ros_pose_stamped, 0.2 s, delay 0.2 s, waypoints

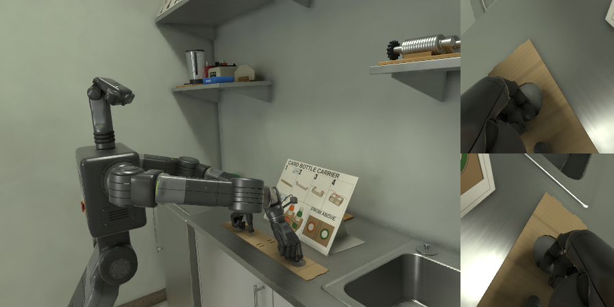R 520 -278 910, 0 16 -99, 5 -99 -16, 19, tips 17 24 106, 17 72 108, 6 43 75, -10 40 66, -22 39 60. L 506 -11 909, 1 -15 -99, 4 -99 15, 17, tips 17 -25 107, 17 -70 107, 6 -43 74, -10 -40 67, -21 -39 60. Base. Camera -130 -1118 1507, 46 87 -19, 88 -47 -6
right_pose: {position: {x: 0.5197, y: -0.2777, z: 0.9103}, orientation: {x: -0.997, y: -0.025, z: -0.001, w: 0.078}}
right_gripper: {position: 0.0188}
right_thumb: {thumb_x: 0.0170, thumb_y: 0.0241, thumb_z: 0.1065}
right_index: {index_x: 0.0165, index_y: 0.0724, index_z: 0.1080}
right_middle: {middle_x: 0.0060, middle_y: 0.0434, middle_z: 0.0745}
right_ring: {ring_x: -0.0100, ring_y: 0.0402, ring_z: 0.0664}
right_little: {little_x: -0.0216, little_y: 0.0391, little_z: 0.0599}
left_pose: {position: {x: 0.5059, y: -0.0106, z: 0.9092}, orientation: {x: 0.997, y: 0.022, z: 0.002, w: 0.075}}
left_gripper: {position: 0.0170}
left_thumb: {thumb_x: 0.0167, thumb_y: -0.0245, thumb_z: 0.1066}
left_index: {index_x: 0.0169, index_y: -0.0696, index_z: 0.1074}
left_middle: {middle_x: 0.0062, middle_y: -0.0435, middle_z: 0.0745}
left_ring: {ring_x: -0.0098, ring_y: -0.0403, ring_z: 0.0665}
left_little: {little_x: -0.0215, little_y: -0.0390, little_z: 0.0600}
base: {forward: 0.0000, left: 0.0000, turn_left: 0.000}

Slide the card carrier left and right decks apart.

right_pose: {position: {x: 0.5179, y: -0.2428, z: 0.9100}, orientation: {x: -0.996, y: -0.025, z: 0.001, w: 0.082}}
right_gripper: {position: 0.0170}
right_thumb: {thumb_x: 0.0172, thumb_y: 0.0236, thumb_z: 0.1065}
right_index: {index_x: 0.0175, index_y: 0.0674, index_z: 0.1079}
right_middle: {middle_x: 0.0060, middle_y: 0.0439, middle_z: 0.0744}
right_ring: {ring_x: -0.0103, ring_y: 0.0402, ring_z: 0.0660}
right_little: {little_x: -0.0209, little_y: 0.0391, little_z: 0.0600}
left_pose: {position: {x: 0.5039, y: 0.0242, z: 0.9093}, orientation: {x: 0.997, y: 0.026, z: 0.001, w: 0.077}}
left_gripper: {position: 0.0162}
left_thumb: {thumb_x: 0.0167, thumb_y: -0.0246, thumb_z: 0.1066}
left_index: {index_x: 0.0167, index_y: -0.0696, index_z: 0.1077}
left_middle: {middle_x: 0.0060, middle_y: -0.0440, middle_z: 0.0743}
left_ring: {ring_x: -0.0100, ring_y: -0.0406, ring_z: 0.0659}
left_little: {little_x: -0.0209, little_y: -0.0391, little_z: 0.0600}
base: {forward: 0.0002, left: 0.0004, turn_left: 0.000}
